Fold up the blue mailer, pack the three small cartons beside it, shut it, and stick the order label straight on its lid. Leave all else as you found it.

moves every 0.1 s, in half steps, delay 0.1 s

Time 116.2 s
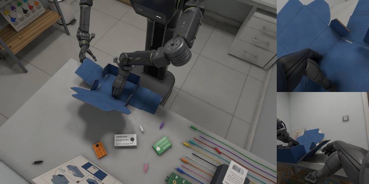C560 R437728434559546434454453425063t513501604i518577605m503577605r489578602l477578591e431678539 L479731385500600500550500586081t513511603i517412605m503410606r490410602l477412586e548643379

R513500501504510489500 L514496499
R513500501504508489500 L531496502
R512500500504508489500 L545498498
R513500498503508488500 L552502490
R513500498503510488500 L544510491
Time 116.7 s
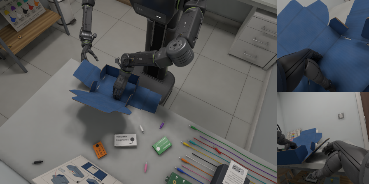C560 R439728434559543432446459427063t513501604i518577605m503577605r489578602l477578591e433679541 L483730384500600500552500586081t513511603i517412605m503410606r490410602l477412586e553643378

R512500500503510488500 L533516491
L519522495
R506500501 L513526498
L508526498
Lm498503501
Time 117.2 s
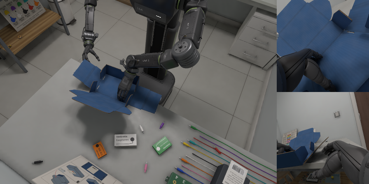C560 R441728434558540429440463429063t513501604i518577605m503577605r489578602l477578591e435681542 L488732383499600498552502585081t513511603i517412605m505408604r490410602l477412586e556644377

hold
Lm497503502
hold
Lt500498501i501498499m497504503
Lm496504503
Li501497499
R500500496 Lt500497501
R500500493 Lm496505504
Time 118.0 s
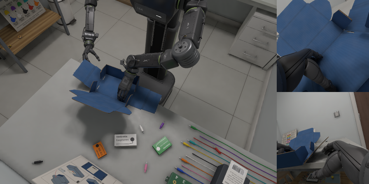C560 R441728434558540429440463429063t513501604i518577605m503577605r489578602l477578591e435681542 L488732383498600498552503585081t513512603i518412605m505409604r490410602l477412586e556645377

Li500499500m495505504
hold
Lt500497501i499501500m495506503
hold
hold
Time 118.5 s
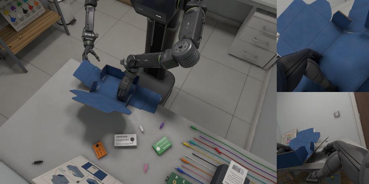C560 R441728434558540429440463429063t513501604i518577605m503577605r489578602l477578591e435681542 L488732383498600497552504585081t512511603i518411604m504409605r490410602l477412586e556645377

R496498495498502515500t500503500i500498500m500499500r500498500l500499500 Lm495507502
R493496496495504529500t500508501i500496501m500498500r500497500l500498501
R489496496490506541500t500502500i500498500m500499500
R489496496488506544500t500508500i500495500m500497500r500497500l500499500
R490496494489506547500t500499500i500500499m500498500 Lt501496501m495507502
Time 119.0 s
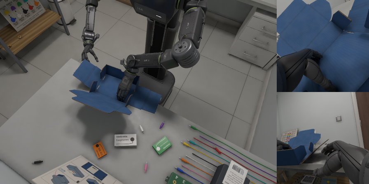C560 R439728433549547426446450433055t513506605i518573605m503575605r489575602l477576591e438683543 L487732383498600497553504585081t512511603i517411604m504409605r490410602l477412586e556645377

R490496494489506547500t500503500i500499500r500497500l500498500
R490496494488508549500t500511499i500494500m500495500 Lm495508502
R489496496488508549500t500502500i500497501r500497500l500497500 Lt501496501i500499499m497505501
R489496496488508549500t500505500i500494500m500497500 Lt500492502i500503501m499504501
R489496496489506547500t500497500i500499500m500498500r500497500l500497500
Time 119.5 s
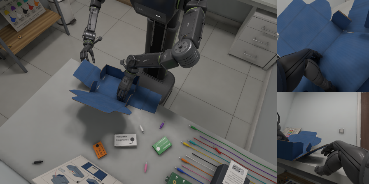C560 R436727433528553420463429440044t513513605i518568606m503570605r489571602l477572592e444688545 L488732383498600498553503585081t513512603i517411604m504409604r490410602l477412586e556644377

R491496495489506547500m500498500 Lt500494502m499503501
R489498496489506547500t500499500i500499500m500497500r500497500l499497500 Lt500495502i500501501
R490498494486506548500t500503500i500498500m500499500 Lt500496501i500500501m498503502
R490498494486506548500t500509499i500495499m500499499r500496500l500497500
R490496494488508549500t500501500i500499500m500499500 Lt500495501
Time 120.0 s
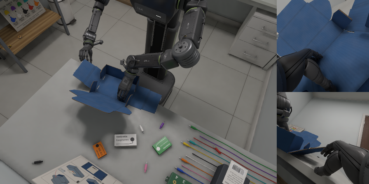C560 R433726432508552415486416447039t513515605i518565605m504568605r489567602l477568592e450692544 L488732383499600498552502585081t513511603i517413605m505408603r490410602l477412586e556644377

R490498494489508547500t500506499i500496500m500496500r500497500l500497500 Lt500492502i500502500m498504502
R489498496489508547500t500498500i500499500m500498500l500498500 Lt500493502i500501500
R489500496489506547500t500502500m500499500r500497500l500497500 Lt500495502i500499500m498503502
R489498491488506544500t500508499i500496499m500498499 Lt500496502
R488500484490506541500t500499500i500501500m500498500r500497500l500498500
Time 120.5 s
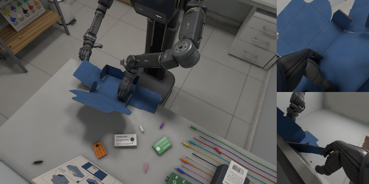C560 R429726431488544411512412454032t513519604i518562605m504565605r489563602l477564592e455696542 L488732383499600498552502585081t513511603i517413605m505409603r490410602l477412586e556644377

R486502471493504533500t500504499i500497500 Lt500495502
R487502458495502525500t500497501i500500501l500499500 Lt500494502i500501500
R486504444496502514500t500500501i500500501r500499500l500499500
R487500437500500507500t500502500i500499500m500499500
R498482443510492503500t500502500i500500499r500501500 Lt500496501i500499500
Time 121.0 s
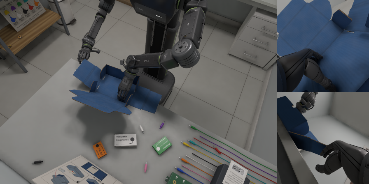C560 R426726423479538410525413457029t513520605i518561606m504563605r489561602l477563592e455700534 L488732383499600498552502585081t513511603i517414605m505409603r490410602l477412586e556644377

R514460455519482504500t500498500i500501500r500502500l500502500 Lt500497501i500498499
R523446467525472505500t500492500i500506500m500504500r500506500l500505500
R528442472528466504500t500495500i500503500m500501500r500502500l500503500 Lt500494502i501500500
R529448473530464501500t500492500i500506500m500505500r500505500l500505500 Lm498503502
R528454472529462498500t500497500i500501500m500501500r500501500l500502500
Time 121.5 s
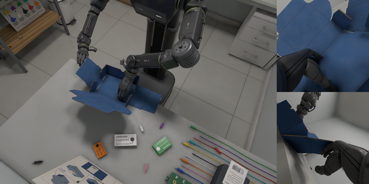C560 R430717416493551414536421451037t513515604i518565605m504564605r489565602l477567592e439690533 L488732383499600498552502585081t513511603i518414605m505409603r490410602l477412586e556644377

R527460474530460496500t500494500i500505500m500505500r500505500l500505500 Li500499500
R524464475528458495500t500498500i500502500m500502500r500502500l500502500 Lt500496501
R521468475527460493500t500496500i500506500m500505500r500505500l500502500 Lt500497501i500499500
R518474476527460490500t500498500i500504500m500502500r500502500l500501500 Li500499500m498502502
R518478476528460488500t500496500i500506500m500504500r500504500l500502500 Lt500494502i500501500m498503502
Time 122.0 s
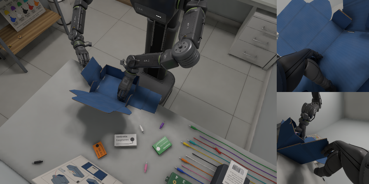C560 R436711411517565426547428448048t512509604i518570605m504570605r489570602l477571592e422675523 L488732383499600498552502585081t513512603i518413605m505409603r490410602l477412586e556644377

R517480475528460488500t500498500m500502500r500502500l500503500
R519480474528460488500t500496500i500506500m500504500r500504500
R526482471526460487500 Lt500495501i500499500
R538484466528460488500t500495500i500507499m500504500r500504500l500504499 Lt500496501
R547486462527462490500t500497500 Lt500497501m498502502
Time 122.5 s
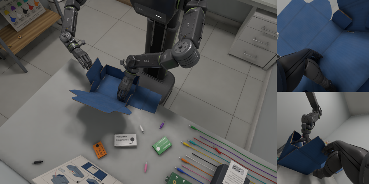C560 R442707407541573446555433450058t512505605i518576605m503574605r489575602l477575591e416669509 L488732383499600498552502585081t513512603i518412605m505409603r490410602l477412586e556644377

R544490468521470496500t500497500i500506499m500503500r500503500l500504499 Lt500495501m498503502
R535494476512480503500 Lt500496501
R525498484506488506500i500503500 Lt500493502i500501500
R519502488504492509500i500501500
R512508491504492509500 Lt500494502
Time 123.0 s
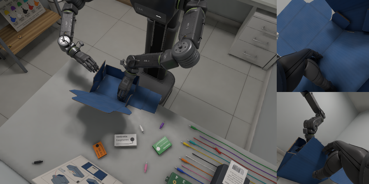C560 R448706403548578460562437453065t512502605i517581605m503577605r489578602l477579590e416668500 L488732383499600498552502585081t513512603i518413605m505409603r490410602l477412586e556644377

R507514492503492511500i500499500 Lt500495502i500499500
R501522494501492514500 Lt500496501
R498528496500492521500i501498501
R494534499498494524500i501498501 Lt500497501m498502502
R493536500498494524500i501497501
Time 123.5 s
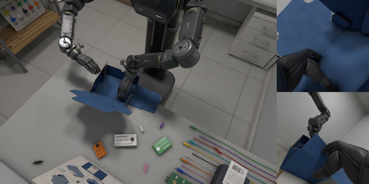C560 R448711402542583463571445456064t512502605i518579605m503577605r489578602l477579590e416667497 L488732383499600498552503585081t513511603i518413605m505409603r490410602l477412586e556644377

R490538501496496523500 Lt500498501
R490536501496498523500i500498500
R495526501 Lt500496501
R498516499 Lt500494502i500501500m498503502
hold
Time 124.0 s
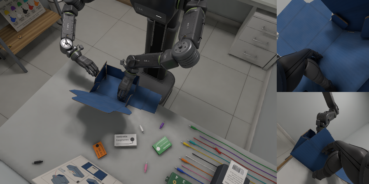C560 R446716403532586461578453459062t512502605i517575606m503577605r489578602l477579590e416667497 L488732383499600498552502585081t513512603i518413605m505409603r490410602l477412586e556644377

Lt500493502
Ri501502499 Lt500494502
Lt500495501
Ri501503499 Lt500497501i500499500
R503492499501504491500 Lm498502502
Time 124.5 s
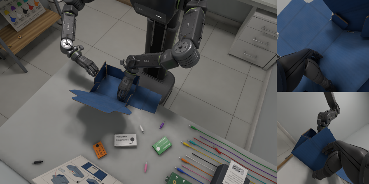C560 R446717403531587461578453459062t512502605i518576605m503577605r489578602l477579590e416667497 L488732383499600498552502585081t513512603i518412605m505409603r490410602l477412586e556644377

R503484502502508480500i500503500 Lt500497501
R502476504500510472500i500504500 Lt500496501
R502472504500512468500 Lt500494502i500501500m498503502
R502472504501512466500 Lt500492502i500502500
R502470504500512468500t500499500i500503500 Lt500491503i500503501m498504502
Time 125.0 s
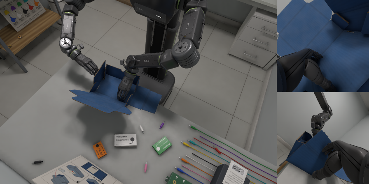C560 R446712404543580459566441454063t512502605i518578605m503577605r489578602l477579590e416669500 L488732383499600498552502585081t513512603i518413605m505409603r490410602l477412586e556644377

R506462501501508478500 Lt500492502i500502501
R512456495t500498500i500504500m500502500r500502500l500502499 Lt500494502i500501501m498503502
R529466486503496499500t500498500 Lt500495501
R546486476502490508500t500497500i500504500m500503500r500503500l500502499 Lt500493502
R556506470504488514500t500497500i500504500m500503500r500503500l499503499
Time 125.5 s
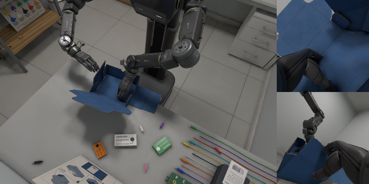C560 R450706403549577459561436452069t512499605i518581605m503579605r489580602l477579590e416668500 L488732383499600498552502585081t513512603i518413605m505409603r490410602l477412586e556644377

R559522469503486518500t500497500i500504500m500503500r500503500l499504498 Lt500492502i500501500m498504502
R550530473500488523500t500497500i500505499m500504500r500504500l499505498 Lt500491503i500502501
R540536479497492529500t500497500
R527538485494494534500t500497500i500504499m500503500r500503500l500504498
R515536490494496534500l500502499
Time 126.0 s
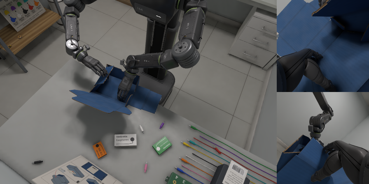C560 R458711398539584462573447457080t512494604i517588604m503584605r489585602l477584588e417668493 L488732383499600498552502585081t513511603i518413605m505409603r490410602l477412586e556644377

R508526493497498526500
Ri500498501 Lt500493502i500501500
R502508497 Lt500494502m498503502
Ri501496501
Ri501495502m500498501 Lt500495501i500500501
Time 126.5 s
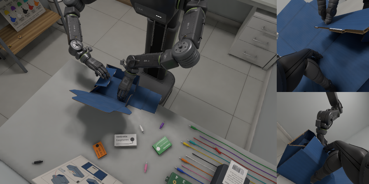C560 R459714398530587461579454459081t512493604i517589604m503587605r489585602l477585587e416667492 L488732383499600498552502585081t513511603i518413605m505409603r490410602l477412586e556644377

Ri501495502m500497501 Lt500496501
Ri500494502 Lt500497501i500499500
Ri500494502 Lt500495502i500501500
Ri500494502
hold
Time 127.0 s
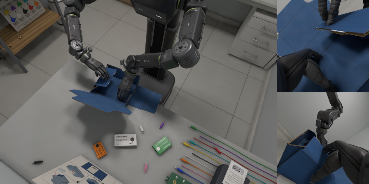C560 R459715398530587461579455459080t512493604i518586605m503585606r489585602l477585587e416667492 L488732383499600498552502585081t513512603i518413605m505409603r490410602l477412586e556644377

hold
R505510496498500511500i500495501m500500499 Lt500496501i500500501
R508520493494500522500 Lt500497501i500499500m498502502
R507528492494500531500m500501500
R501532494494502538500t500501500i500495501m500500501r500499500 Lt500494502i500501500m498503502
R495534497495504541500 Lt500492502i500502500m498504502
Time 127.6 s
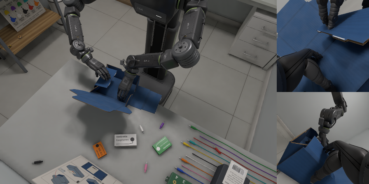C560 R459717397520589458583462460080t512493604i518587605m503585605r489585602l477585587e416665491 L488732383499600498552502585081t513511603i518412605m505408603r490410602l477412586e556644377

R492536498496504539500m500498500 Li500502501
R492534498497504529500i501491502 Lt500494502m498504502
R494532494502502520500i502487503m502494501 Lt500496501i500501500
Ri502484504m503491502 Lt500498501i500501500m498504502
Ri503481505m503489502 Li500499500
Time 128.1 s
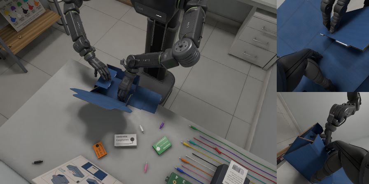C560 R458718398505588452588474460081t512494604i515594601m501591603r489585602l477585587e414661492 L488732383499600499552502585081t513510603i518412605m505407603r490410602l477412586e556644377

Ri503479506m503488503
Ri503477506m504487503 Lt500499500
Ri503475506m504485503 L505520496t500495502i500502501m498505502
Ri503474506m504485503 L505502496t500490502i500505501m498507502
Ri503473505m504484502 L505478496t500491502i500504501m498506502
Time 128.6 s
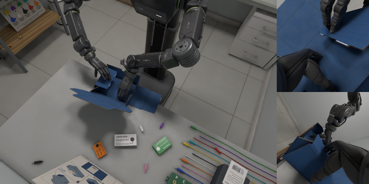C560 R458717398505588452588473461081t512494604i515592603m502589604r489585602l477585587e414661492 L488732383499600499552502585081t513509604i518412605m505406604r490410602l477412586e557644377

Ri504472505m504484502 L505446496t499495502i500502501
Ri504471504m504484501 L501416498t499501500i500497499m500502501
Ri503471504m504484501 L502396501t500508498i500493498m500498500e522430494
Ri503470504m503484501 L503394499503500502500t500503499i500497499m500502500r500503500l500502501e525424496
Ri503469504m503483501 L515408481513496510500r500504500l500503502e557436493
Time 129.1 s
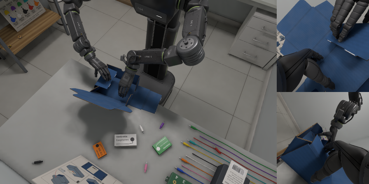C560 R459717397506588452588473461081t512494604i517590604m503587605r489585602l477585587e414661492 L489719383499600500551501586081t513507604i517414605m504411606r490410602l477412586e561634375

Ri503468503 L529428461523492516500t500496500i500502500m500502499r500502500l500501501e593456491
Ri502467503 L545450443531490522500t500495500i500505500m500505500r500505500l500501501e620478493
Ri502466503m503483500 L553466431535488527500t500494500i500505500m500505500r500505500l500503502e630492499
Rm503483500 L556480426536488530500t500494500i500505500m500506500l500504502
Ri502466502 L556492426536486530500t500494500i500505500m500505500r500505500l500505503
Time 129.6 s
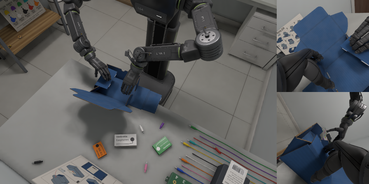C560 R459717397506588452588472461080t512494604i517588604m504585605r489585602l477585587e414661492 L496706376486598516547492588070t513501604i517419605m504418605r490417602l477416588e582629374

Ri502466502m502484500 L553500429536486530500t500494500i500505500m500505500r500505500l500504502
Ri502466502 L548510433536484530500t500493500i500505500m500505500r500507500l500504502
Ri502465501 L543516437535484532500i500505500m500505500
L537522440535484532500t500494500i500505500m500505500r500505500l500506502
Rm502485500 L532526445533484531500i500505500m500505500r500505500l500504501
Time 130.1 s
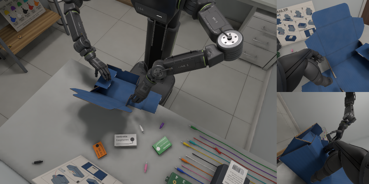C560 R459717397506588452588472461078t512494604i517587605m504584605r489585602l477585587e414661492 L506706364465586537542479589054t513492604i517427605m504426605r490425602l477423591e599633377

R488540497 L525530448533484531500t500496500i500505500m500505500r500505500l500506501e529536510
Rm502487500 L518534453533484531500i500505500m500505500r500505500l500504500
L512538456533482531500t500501500i500501500m499500500r500504500l500505500
L504542461533482531500t500493500i500503500m500502500
Rm502488500 L499544465533482531500t500499500i500501500m500502500l500501500
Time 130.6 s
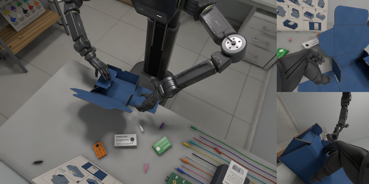C560 R459717397506588452588472461078t512494604i517587605m504583605r489585602l477585587e414661492 L510712355444566550538467586044t513489604i517433605m503431605r490432602l477431592e604643379

L496546470533482531500t500495500i500503500m500502500
L491548476531482530500t500502500i501500500m500502500
Ri503466501m501489500 L478540490522486522500
L467532502513492514500i500499500
Rm501490500 L456522512
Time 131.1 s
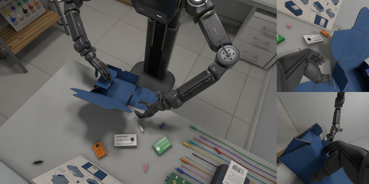C560 R459717397506588452588472461078t512494604i517587605m504583605r489585602l477585587e414661492 L508719351428544554536457583040t513487604i518434605m503434605r490433602l477431592e604659382

L451518518t500503500i500497500m500498500r500498500l500498500
L445512524504496505500
Rm501490500 L443506527506494510500t499500500i500501500m500501500r500501500l500501500
Rm501491500 L447502527503492515500t500499500i500502500m500501500
L457502526499492518500t500497500m500503500l500501500
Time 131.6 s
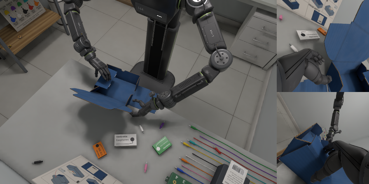C560 R459717397506588452588472461078t512494604i517587604m504583605r489585602l477585587e414661492 L498721356425538554536456582043t512489604i518433605m503433605r490432602l477431592e599662382

L470502524492494518500t500496500i500501500m500501500r500502500l500502500
Rm501491501 L478502522486496517500t501491499i500504499m500502499r500503500l500503500
L486502520479498516500t501484497i499509499m500504499
Rm501492501 L489502519477498517500t502476494i499514498m500507499r500506500l500506500
L487504523472500516500t503474491i500518497m500508499
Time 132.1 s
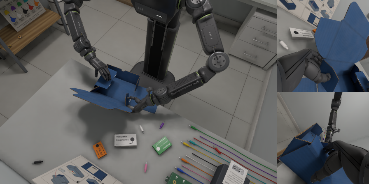C560 R459717397506588452588473461078t512494604i518587605m504582605r489585602l477585587e414661492 L494721360419533548538468587027t513477603i517437605m503437604r490436602l477434592e600670386

Rm500493501 L486506524467498518500t502482493i500512497
Rm500496501 L485506526460500518500t500492498i500514497m500507499r500506500l500506500
Rm500497501 L484506528460500518500t499502502i500517496m500507499r500507500l500507500
Ri503469501 L483506525469502514500t498505503i500516496
Rm500499500 L482506520t500498499i500516496m501506499
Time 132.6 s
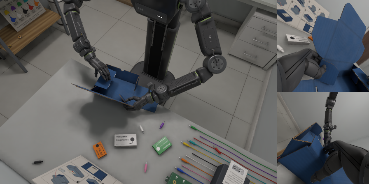C560 R459717397506588452588473461075t512494604i518584605m504581606r489585602l477585587e414661492 L492722363414534539539494592005t514460599i517440605m503444604r490445602l477444592e602684397

L481504512t501494497m501503499
Ri503470501m499500500 L481504510t502490495i501514496
L480504507t502490495i501516496m500504499
Rm499501500 L480504507t502490495i501519495m500506499r500501500l499502500
Rm500502499 L481504505500502500500t501490495m500506498r500503500l499503500
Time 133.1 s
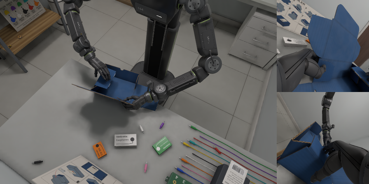C560 R459717397506588452588473461076t512494604i518584605m503581606r489585602l477585587e414661492 L491722363413534537539500592000t515458598i517443605m504447603r490447602l477445592e601688400

Ri503471501m500503499 L483502506t501491496m500506499l500503500
L486502508t500496499i500514497m500503500
Ri503471502 L490502510t499499500i500509498m500501500
L493500512t500499500i500503500r500499500l500499500
Ri503471502 L496500511i500500499m500500499
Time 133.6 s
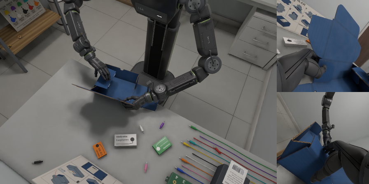C560 R458717397506588452588473460078t512494604i518585605m503584605r489585602l477585587e414661492 L490722363413534536539500592000t515459599i517443605m503448604r490450602l477448592e601688400

L498500511t500500499i500500499m500500499r500498500l499498500
L502498508i500503499r500499500l499499500
L505498507t500501500i501503500r500499500l500499500
L510498506t500504501i501501500m501500499r500496500l500496500
Ri502468501 L514498504t499518505i501497500m501495500r500489500l501491500
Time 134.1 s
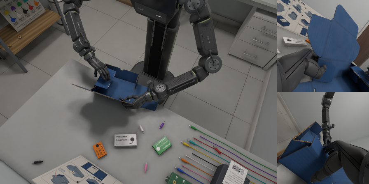C560 R458717397506588453588472460078t512494604i518586605m503584605r489585602l477585587e414661492 L491722364414534537540500592006t515459598i517437606m503443605r490448602l477446592e602688400

L517496503t498520505i501501499m501498500r500493500l500493500
L525496496499500497500t497528505i501498499m500493500r500491500l500490500
L533496491497500494500t498516503i501502499m500497500r500497500l500495500
Ri503467501 L539494481495500488500t499509501i501500499m500495499r500495500l500494500
L545492473493500484500t500502500i501500500m500496500r500496500l500496499
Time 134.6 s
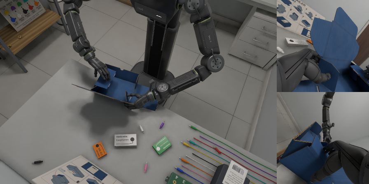C560 R458717397506588452588473461078t512494604i517586605m503584605r489585602l477585587e414661492 L495721364414536537540500592043t512487605i518430605m504434605r490437602l477435592e607684399

Ri503467501 L556494467495500485500t500501500i501500500r500496500l500496500
L564498470m500500501r500497500e541474505
Ri503467501 L550502478t500501500i500501500l500499500e530494515
Lt500501500i499502500e518502513
Li499503500
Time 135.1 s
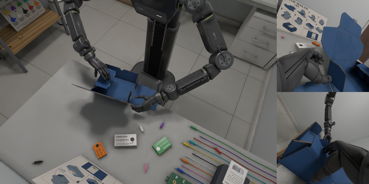C560 R458717397506588452588473460078t512494604i517586605m503584605r489585602l477585587e414661492 L506720360417543536540500592045t512488605i519430605m504432606r490432602l477430592e613679399

hold
hold
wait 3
L496506495
L493508492
hold
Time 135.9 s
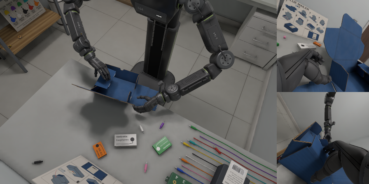C560 R458717397506588452588473460078t512494604i517586605m503584605r489585602l477585587e414661492 L506721359417543536540500592044t512489605i518432605m504432606r490432602l477430592e613679399

Ri504467501
hold
hold
L497506501489506496500t500501500i500499500m500499499r500499500l500499500
L500510504474512492500t500503500i500498500m500498499r500497500l500497500
L499512509463518488500
